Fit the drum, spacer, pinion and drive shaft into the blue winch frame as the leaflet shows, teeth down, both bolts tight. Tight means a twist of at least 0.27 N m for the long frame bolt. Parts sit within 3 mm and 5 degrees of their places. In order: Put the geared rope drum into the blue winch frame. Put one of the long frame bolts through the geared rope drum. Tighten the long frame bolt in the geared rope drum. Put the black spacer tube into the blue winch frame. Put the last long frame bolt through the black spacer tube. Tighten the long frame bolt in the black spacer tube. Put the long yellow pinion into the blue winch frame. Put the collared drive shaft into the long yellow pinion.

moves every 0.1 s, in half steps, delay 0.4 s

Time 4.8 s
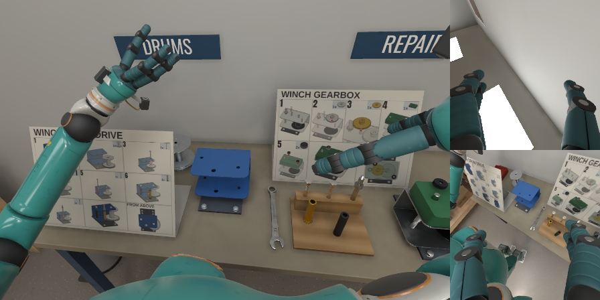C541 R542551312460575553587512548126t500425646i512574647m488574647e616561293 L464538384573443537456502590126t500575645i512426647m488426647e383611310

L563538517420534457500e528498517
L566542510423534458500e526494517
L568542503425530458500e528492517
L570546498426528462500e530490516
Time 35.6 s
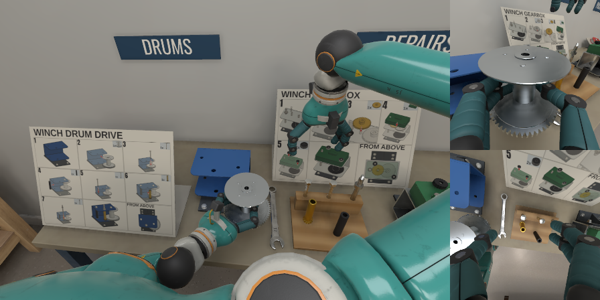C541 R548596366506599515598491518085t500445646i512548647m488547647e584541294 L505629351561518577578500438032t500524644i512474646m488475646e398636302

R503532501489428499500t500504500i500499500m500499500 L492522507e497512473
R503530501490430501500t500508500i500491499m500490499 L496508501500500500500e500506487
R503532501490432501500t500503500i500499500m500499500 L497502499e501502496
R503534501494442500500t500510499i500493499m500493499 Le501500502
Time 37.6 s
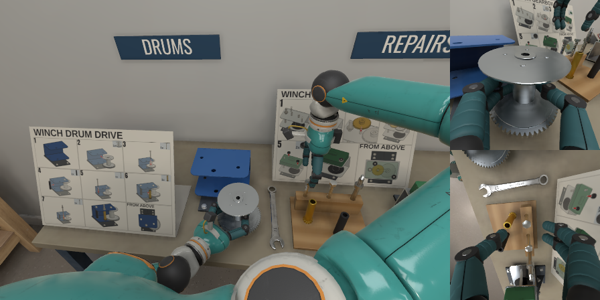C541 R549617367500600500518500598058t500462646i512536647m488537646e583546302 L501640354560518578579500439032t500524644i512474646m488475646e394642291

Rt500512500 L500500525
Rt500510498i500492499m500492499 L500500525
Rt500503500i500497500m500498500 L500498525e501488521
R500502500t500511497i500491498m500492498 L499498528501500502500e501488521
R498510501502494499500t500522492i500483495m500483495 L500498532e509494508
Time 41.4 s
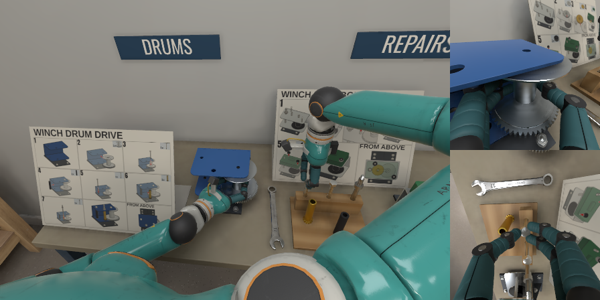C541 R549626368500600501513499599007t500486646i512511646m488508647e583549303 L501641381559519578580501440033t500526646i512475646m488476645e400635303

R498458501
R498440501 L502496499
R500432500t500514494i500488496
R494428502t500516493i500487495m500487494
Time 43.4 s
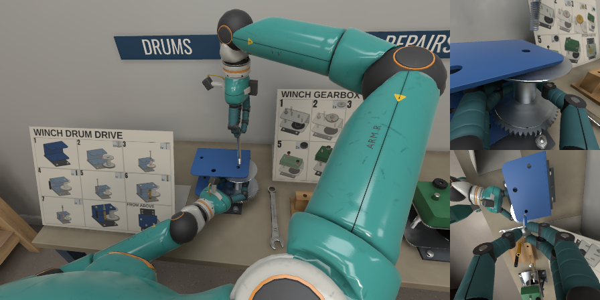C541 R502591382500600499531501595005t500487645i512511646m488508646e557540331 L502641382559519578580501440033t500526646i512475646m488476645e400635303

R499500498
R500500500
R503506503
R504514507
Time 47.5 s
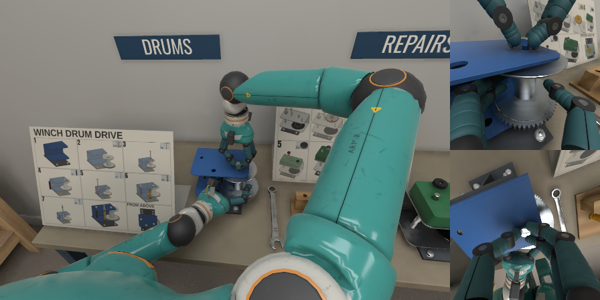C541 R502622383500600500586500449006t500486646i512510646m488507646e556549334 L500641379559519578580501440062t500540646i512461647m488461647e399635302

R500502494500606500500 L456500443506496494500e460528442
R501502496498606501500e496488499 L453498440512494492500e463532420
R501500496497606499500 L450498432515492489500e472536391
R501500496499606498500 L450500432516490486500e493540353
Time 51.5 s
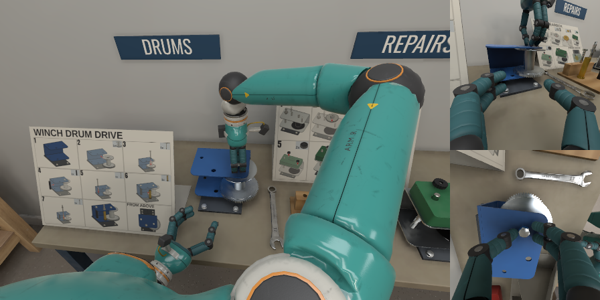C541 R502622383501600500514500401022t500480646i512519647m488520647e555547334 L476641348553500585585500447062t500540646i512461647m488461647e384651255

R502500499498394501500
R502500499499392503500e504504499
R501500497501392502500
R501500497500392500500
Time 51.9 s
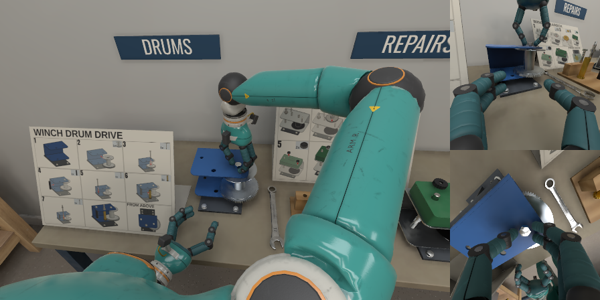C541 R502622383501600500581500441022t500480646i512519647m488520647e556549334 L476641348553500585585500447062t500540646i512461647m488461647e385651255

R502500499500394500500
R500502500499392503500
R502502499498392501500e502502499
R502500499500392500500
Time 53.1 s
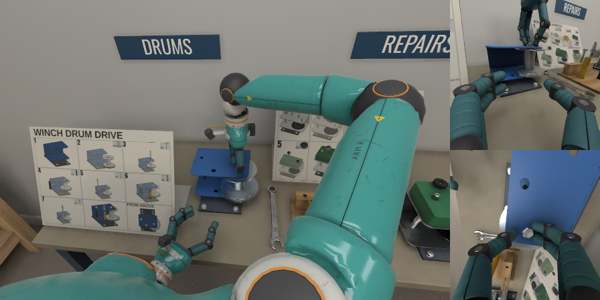C541 R502622382501600500485500599022t500480646i512519647m488520647e558553334 L476641348553500585585500447062t500540646i512461647m488461647e384651255

R501502502500488500500
Rt500506500i500495500m500495500
Rt500506500i500494500m500495500
Rt500506500i500499500m500494500
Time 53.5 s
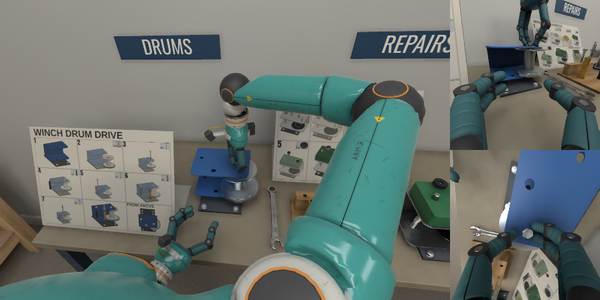C541 R502622382501600500481500598022t500480646i512519647m488520647e558553334 L476641348553500585585500447062t500540646i512461647m488461647e384651255

R500502500500508500500t500501500m500494500
R500502500500544500500m500493499e494492502
R500504500500586500500t500504498i500497499m500497498
R499504498500604500500t500509497i500494498m500495498 L498500501
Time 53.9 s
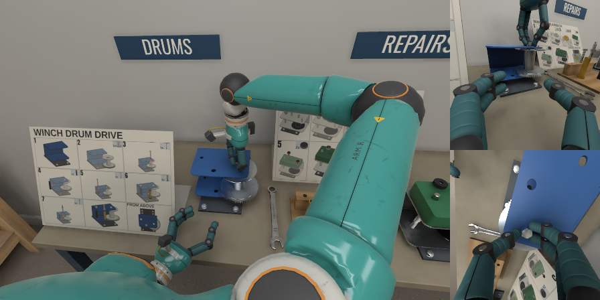C541 R502622383500600500476500597011t500487646i512514647m488515647e558554334 L476641348553500585585500447062t500540646i512461647m488461647e384651255

R499502498499608498500t500513495i500491497m500493497
R500502500499610498500t500513495i500490497m500491497e494492502
R501502502501608497500
R503502501502608499500
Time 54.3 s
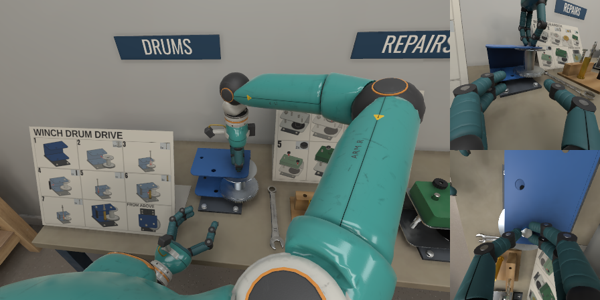C541 R502622383500600500508500600009t500487646i512514647m488512647e558552334 L476641348553500585585500447062t500540646i512461647m488461647e385651255

R503502501500610500500
R503502501499610498500e496490501
R504504499499610498500
R504504499499608498500
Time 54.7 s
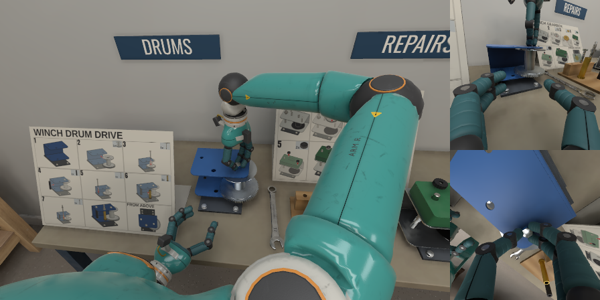C541 R502622383501600500577499563007t500489646i512513647m488512647e557551334 L475641348553500585585500447062t500540646i512461647m488461647e384650255

R504504499499608498500
R503504497499610498500e496490499
R503504497499610498500
R503504497499610498500
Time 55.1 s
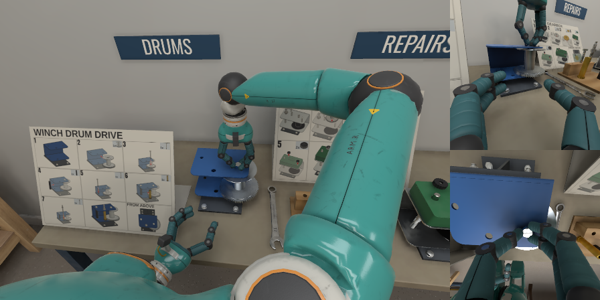C541 R501622383500600501599500487006t500489646i512513647m488511647e556550334 L475641348553500585585500447062t500540646i512461647m488461647e384651255

R504504494499608498500
R504504494497608499500
R503504495497610499500e494490502
R502504493497608499500
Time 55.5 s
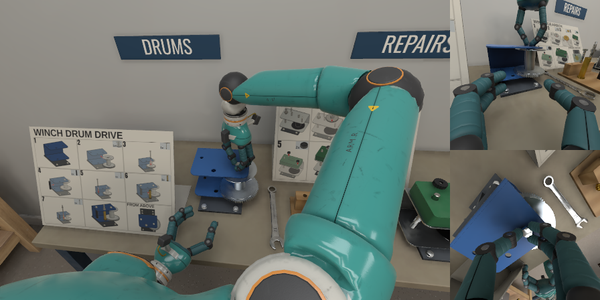C541 R502622384500600501559501419006t500489646i512513647m488511647e556548334 L476641348553500585585500447062t500540646i512461647m488461647e384650255

R502504493499610498500
R502504493497610499500
R500504494497608499500e494488500
R500504494498608501500
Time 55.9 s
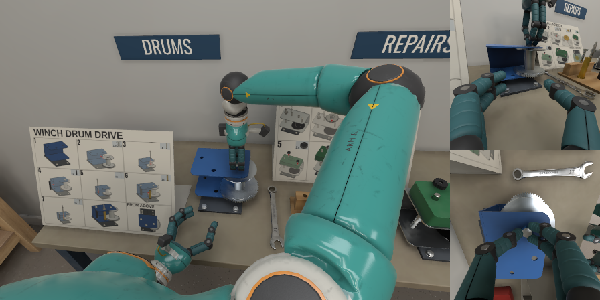C541 R502622384500600501482501402006t500488646i512513647m488511647e555547334 L476641348553500585585500447062t500540646i512461647m488461647e384650255

R500504494500608500500
R498504494500610500500
R498504494498602501500
R499504496498562501500
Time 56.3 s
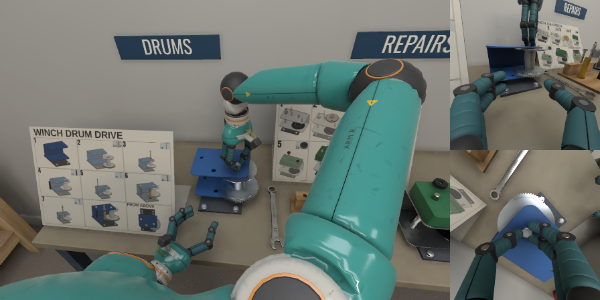C541 R503622384501600501416501446006t500488646i512513647m488511647e555544334 L476641348553500585585500447062t500540646i512461647m488461647e384650255

R497504497500524500500
hold
hold
Rt500509496i500493497m500495498
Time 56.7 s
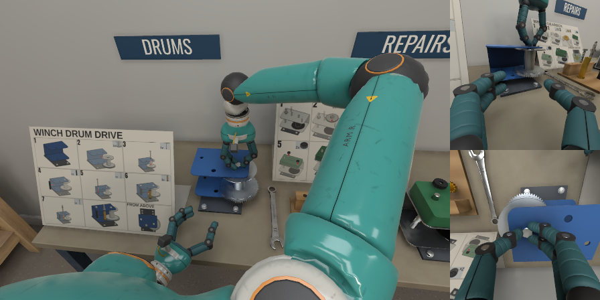C541 R503622383500600501402500521006t500489646i512513647m488511647e554543333 L476641348553500585585500447062t500540646i512461647m488461647e384650255

Rt500503499i500498499m500498499
Rt500499500i500501500m500501500
Rt500498500i500502500m500502500
Rt500497500i500503500m500504500
Rt500495500i500505500m500505500
Rt500491500i500508500m500508500
Rt500491500i500508500m500508500
Rt500492500i500508500m500507500
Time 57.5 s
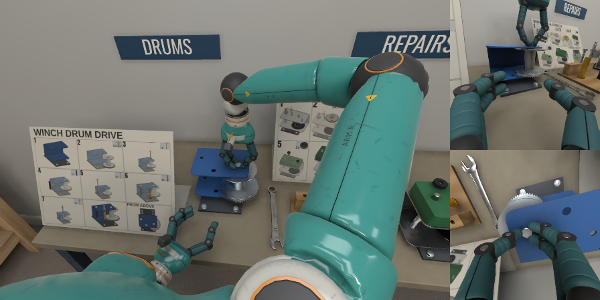C541 R503622383501600501405500532009t500487646i512514647m488512647e554543333 L476641348553500585585500447062t500540646i512461647m488461647e384650255

Rm500505500
R500504500498492501500t500499500i500501500m500502500e496496501
R501502502498454501500t500504499i500497500m500498500
R501500502500414500500t500509498i500493499m500494499
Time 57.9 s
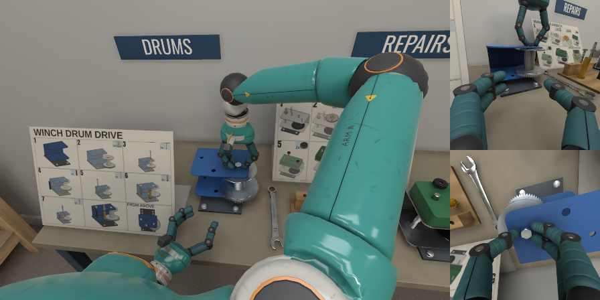C541 R503622383501600501405500532021t500481645i512519646m488518646e554543334 L476641348553500585585500447062t500540646i512461647m488461647e384650255

R501500502500394500500t500512496i500491498m500492498
R498498501498392501500t500509497m500493498
R498498501499392503500t500495502i500502501m500503501
R496498501501394502500t500493503m500505502e501506502
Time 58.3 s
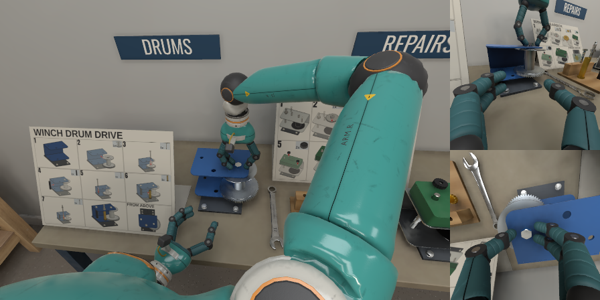C541 R503622383500600500402500519026t500478645i512522646m488520646e554542334 L476641348553500585585500447062t500540646i512461647m488461647e384650255

R496500501500392500500t500493503m500506502
R496500501500392500500t500497501i500502501m500502501
R500500500499392503500t500500499
R500500500499394503500t500501499e502504499
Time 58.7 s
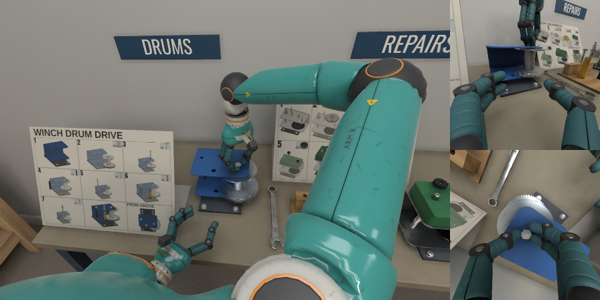C541 R503622383500600500418500443013t500484644i512515645m488515645e555545334 L476641348553500585585500447062t500540646i512461647m488461647e384650255

R500502500500394500500t500501500
R497500499500392500500
R497502499498392501500
R499500498499394503500
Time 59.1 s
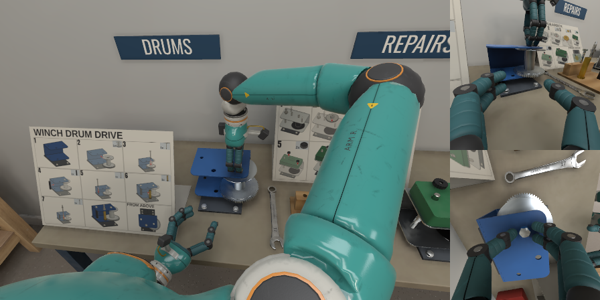C541 R502622383500600500485500401023t500479646i512519646m488519647e555547334 L476641348553500585585500447062t500540646i512461647m488461647e384651255

R499500498501392502500e502502499
R499500498500392500500
R500500500500392500500
R502500499498394501500
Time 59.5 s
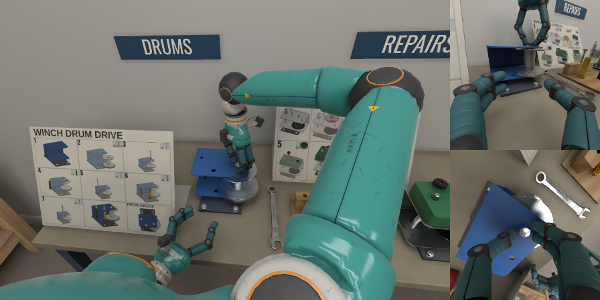C541 R502622383501600500561500420023t500480646i512519647m488519647e556549334 L476641348553500585585500447062t500540646i512461647m488461647e384650255

R502500499499394503500
R500500500501394502500e504502499
R501500497500394500500
R501500497498394501500
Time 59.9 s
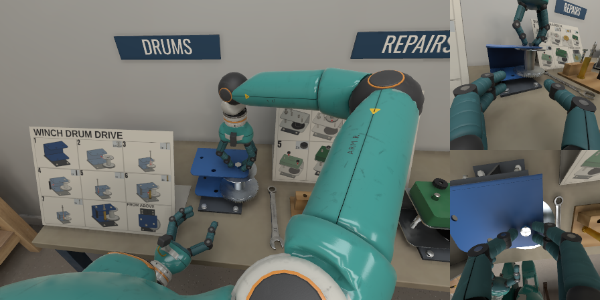C541 R502622383501600500599499489022t500480646i512519647m488519647e556550334 L476641348553500585585500447062t500540646i512461647m488461647e384650255

R502500499498394501500
R503500501501394502500
R501500502501392502500e502502499
R500500500498400501500
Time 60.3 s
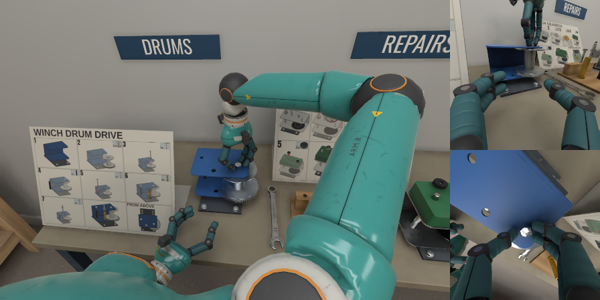C541 R502622383501600500577499564022t500480646i512519647m488519647e557551334 L476641348553500585585500447062t500540646i512461647m488461647e384651255

R500500500498436501500
R500500500500476500500
hold
hold
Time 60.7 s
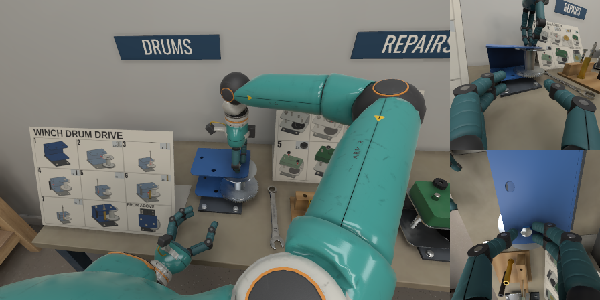C541 R502622383500600501508499600022t500480646i512519647m488519647e558553334 L476641348553500585585500447062t500540646i512461647m488461647e384651255

R500502500500490500500t500506500i500495500m500495500
R500504500500480500500
R500504500500484500500t500506500i500495500m500495500
Rt500506500i500495500m500495500
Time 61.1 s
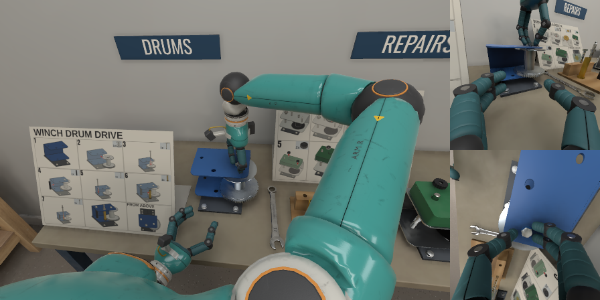C541 R502622383501600500479500598022t500480646i512519647m488519647e558553334 L476641348553500585585500447062t500540646i512461647m488461647e384651255

Rt500505500i500495500m500495500
R500502500500508500500t500501500i500495500m500500499
R500504500500546500500i500494499m500500499
R500504500500586500500i500493499
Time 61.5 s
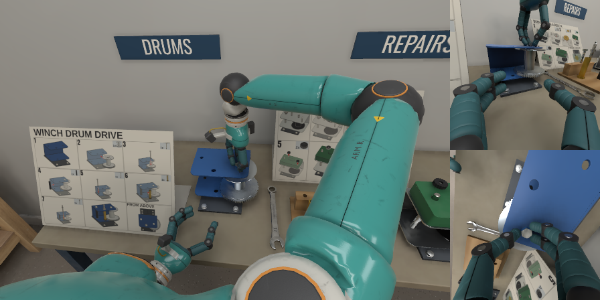C541 R502622383501600500470500595013t500485646i512515647m488515647e558553334 L476641348553500585585500447062t500540646i512461647m488461647e384651255

R500504500500606500500e497490499
R502504499499612498500i500493499
R501504497499612498500t500504499i500497499m500498500
R501504497499612498500t500509496i500495497m500495498
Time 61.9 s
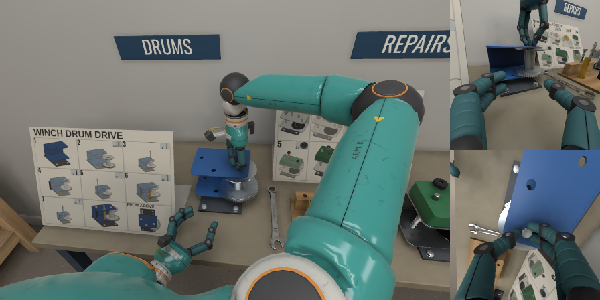C541 R502622383500600500483500599010t500486646i512512647m488514647e558553334 L476641348553500585585500447062t500540646i512461647m488461647e384651255

R503504497499612498500t500513495i500493497m500492497
R503504497499612498500t500512495i500491496m500491497e498490501
R503502497499612498500
R505502496499612498500
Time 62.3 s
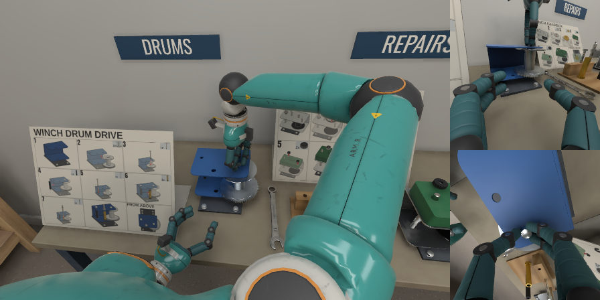C541 R501622383500600500559500581009t500486646i512509647m488515647e557552334 L475641348553500585585500447062t500540646i512461647m488461647e384650255

R504502494499612498500
R503502495499612498500e496490499
R503502495499612498500
R503502495499610498500
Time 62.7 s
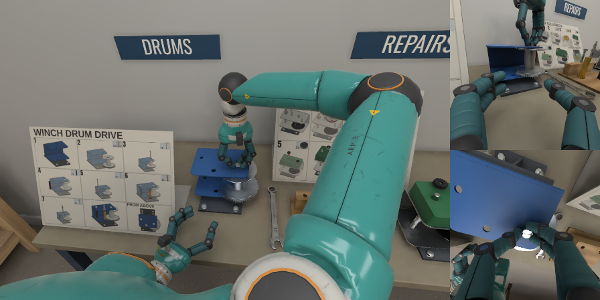C541 R501622384500600501599500512007t500488646i512510647m488514646e556550334 L475641348553500585585500447062t500540646i512461647m488461647e384651255

R500504494497612499500
R500504494497612499500e494492502
R500504494499612498500
R500504494499612498500
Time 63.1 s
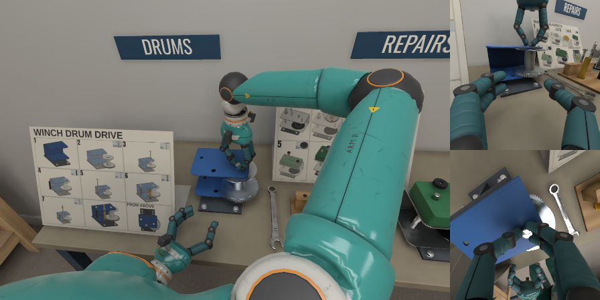C541 R502622384500600501576501435007t500487646i512510647m488513646e556549334 L476641348553500585585500447062t500540646i512461647m488461647e384650255

R498502494500612500500
R498502494498612501500e496486499
R499502496498612501500
R497502497497612499500
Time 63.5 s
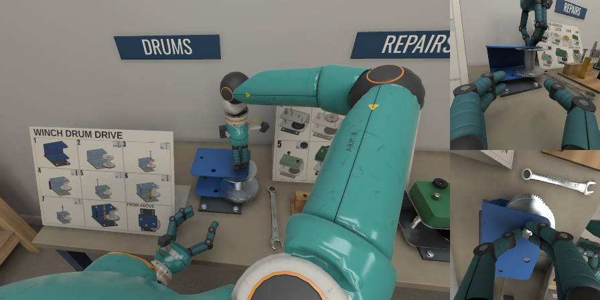C541 R502622384500600501504501400007t500487646i512510647m488513646e556547334 L476641348553500585585500447062t500540646i512461647m488461647e384650255

R497502497499612498500
R497502497500612500500
R497502499500612500500 L500500500
R497502499500604500500e494488500
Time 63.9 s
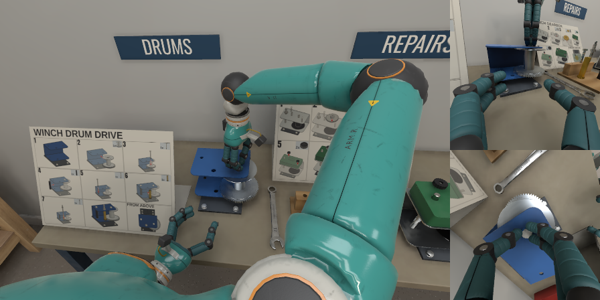C541 R503622384500600501430501429007t500487646i512509647m488513646e555545334 L476641348553500585585500447062t500540646i512461647m488461647e384651255

R498502501500564500500
R498502501500526500500
Rt500510496i500493497m500493497
Rt500512495m500492497
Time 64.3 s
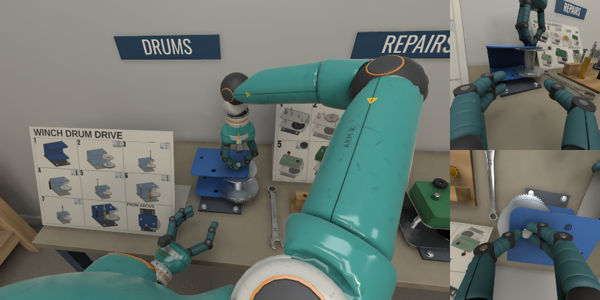C541 R503622383501600500400501504007t500487646i512509647m488513646e554544334 L476641348553500585585500447062t500540646i512461647m488461647e384651255

Rt500509497i500494498m500494498
Rt500503499i500498499m500498499
Rt500499500i500501500m500501500
Rt500498500i500502500m500502500
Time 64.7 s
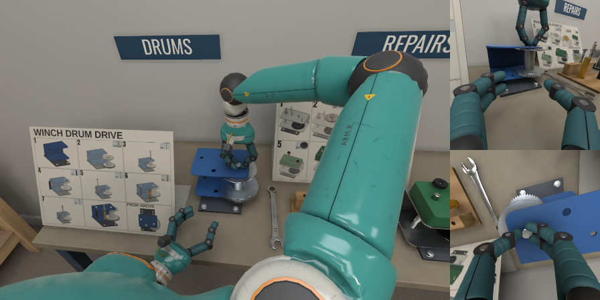C541 R503622383501600500405501533008t500487646i512509647m488514646e554542334 L476641348553500585585500447062t500540646i512461647m488461647e384651255

Rt500497500i500504500m500503500
Rt500496500i500505500m500505500
Rt500493500i500510500m500507500
Rt500493500i500510500m500507500
Ri500509500m500506500
Rt500497500i500507500
R500502500500492500500t500499500i500502500m500500501
R501500502501454502500t500504499i500498500m500498500
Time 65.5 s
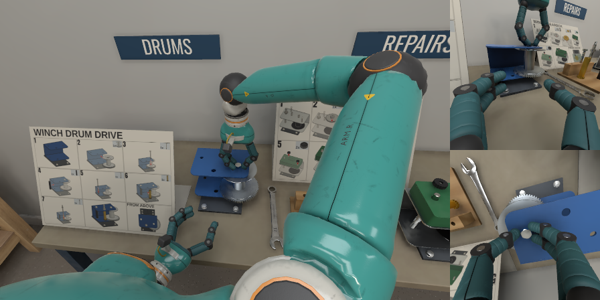C541 R503622383501600500405501533017t500483646i512514646m488518646e554542334 L476641348553500585585500447062t500540646i512461647m488461647e384651255

R501498502499416503500t500509498i500493499m500495499
R500498500498398501500t500512496i500491498m500493498
R498498501500394500500i500492498m500493498
R498500501500392500500t500495502i500502501m500501501e499504503
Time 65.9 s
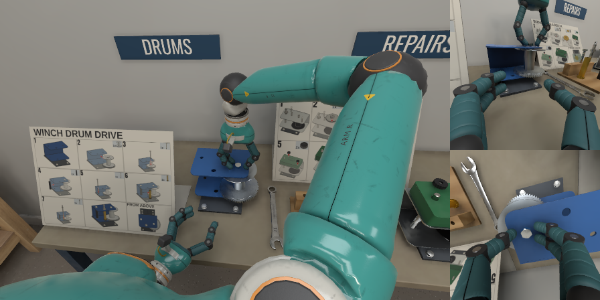C541 R503622383501600500405501531028t500478645i512522646m488523646e554542334 L476641348553500585585500447062t500540646i512461647m488461647e384651255

R496500501501394502500t500492503m500503502
R494500502499392503500t500491503
R498500501498392501500t500495501
R500500500500394500500t500499500
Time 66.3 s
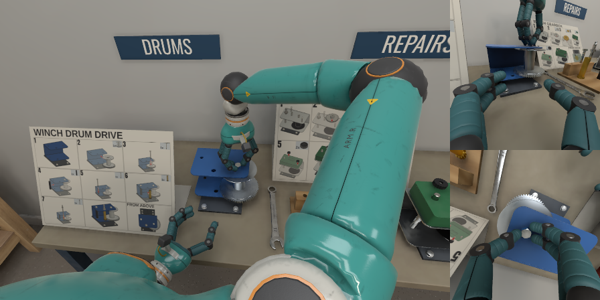C541 R503622383501600500408501461012t500486643i512514645m488516645e555545334 L476641348553500585585500447062t500540646i512461647m488461647e384651255

R498500501500394500500t500502499e500504500
R499502498500394500500
R497500499501392502500t500502500
R499502498498392501500
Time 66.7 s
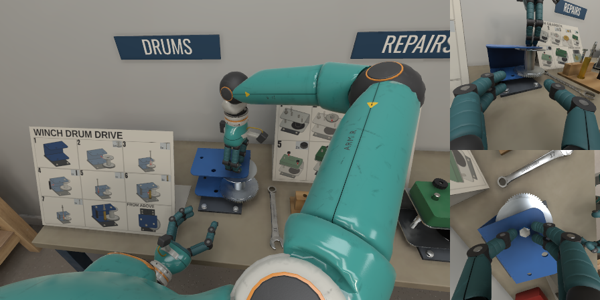C541 R502622383500600500464500407024t500478646i512518646m488519647e555547334 L476641348553500585585500447062t500540646i512461647m488461647e384651255

R500500500498394501500e501504502
R500500500501392502500
R499500498501392502500
R501500497500392500500
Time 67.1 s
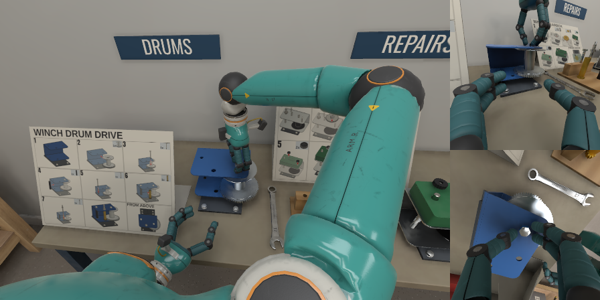C541 R502622383500600500543500410022t500479645i512518646m488519647e556548334 L476641348553500585585500447062t500540646i512461647m488461647e384650255

R499500498498394501500
R499500498498394501500e500502500
R500500500501392502500
R502500499501392502500
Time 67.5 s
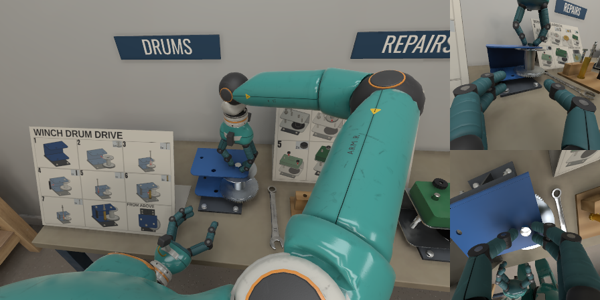C541 R502622383500600500595500468022t500480646i512518646m488519647e557550334 L476641348553500585585500447062t500540646i512461647m488461647e384651255

R504502499498392501500
R502500499498392501500e500502500
R500500500500394500500
R501500502501392502500
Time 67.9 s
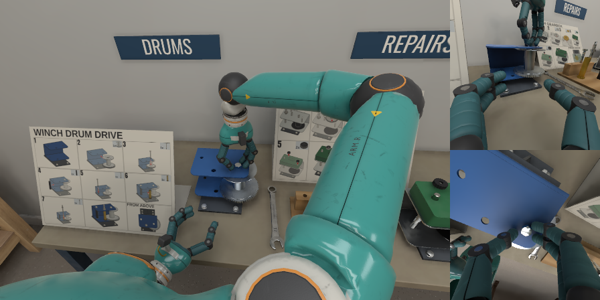C541 R502622383500600501589500546022t500480646i512518646m488519647e557551334 L476641348553500585585500447062t500540646i512461647m488461647e384651255

R502502499498402501500
R503500501500438500500
R500500500500478500500
hold
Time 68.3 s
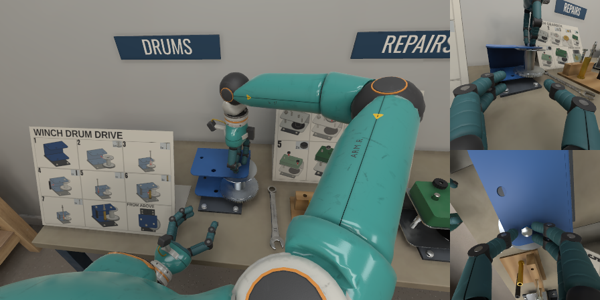C541 R502622383500600500528500596022t500480646i512518646m488519647e557552334 L476641348553500585585500447062t500540646i512461647m488461647e384651255

hold
R500502500500474500500t500505500i500497500m500496500
R501502502500448500500i500496500m500495500
R501504502500438500500t500506500i500496500m500495500e500500500
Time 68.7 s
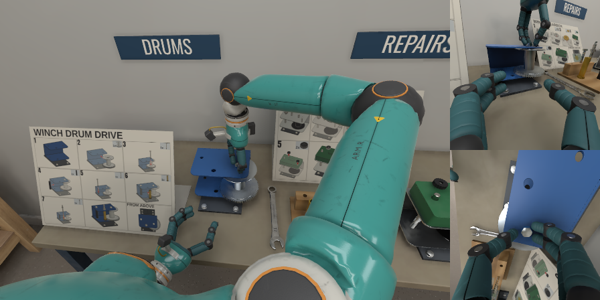C541 R503622383501600500481500598022t500480646i512518646m488519647e558553334 L476641348553500585585500447062t500540646i512461647m488461647e384651255

R501504502500442500500t500505500i500496500m500495500
R502504499500464500500t500505500i500496500m500495500
R502504499498486501500t500499500i500496500m500501500
Rt500499500i500495500
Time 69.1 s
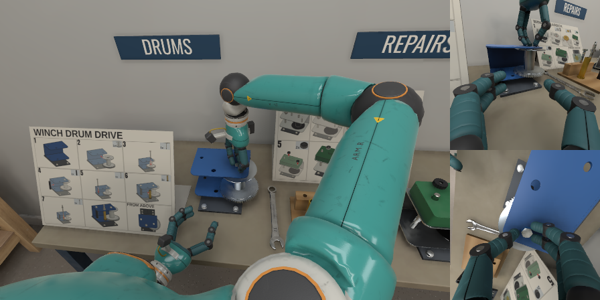C541 R502622383501600500462500593016t500483646i512517646m488516647e558554334 L476641348553500585585500447062t500540646i512461647m488461647e384651255

R500506500500508500500t500505498i500498499m500496499
R499504498500546500500t500510497i500496498m500493498
R499504498500588500500t500513495i500495497m500490497
R499504498502608499500i500494497e498492501
